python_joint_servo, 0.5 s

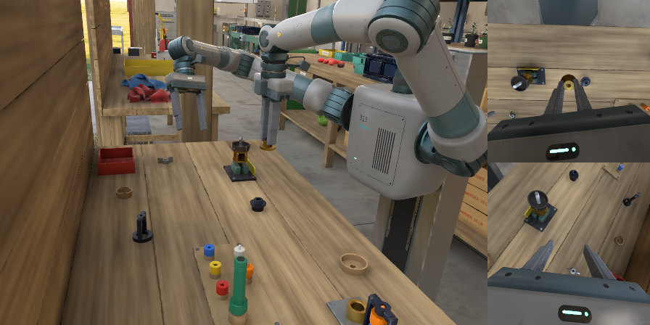R joints 117 62 -102 94 -53 84 -72, 583 -336 141, 3 49 -87, 96 22 15, 78. L joints 134 8 -106 102 132 -76 82, 458 -62 173, 0 -1 -100, 0 100 -1, 24. Torso joints 465. Base. Camera 971 817 494, -42 -83 -36, -90 43 5
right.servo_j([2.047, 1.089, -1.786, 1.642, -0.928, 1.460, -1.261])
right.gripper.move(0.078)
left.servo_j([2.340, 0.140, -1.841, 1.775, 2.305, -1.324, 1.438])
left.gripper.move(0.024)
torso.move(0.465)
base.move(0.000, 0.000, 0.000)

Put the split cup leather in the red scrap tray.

right.servo_j([2.196, 0.965, -1.781, 1.916, -1.053, 1.595, -1.096])
left.servo_j([2.358, 0.466, -1.916, 2.028, 2.225, -1.342, 1.362])
left.gripper.move(0.012)
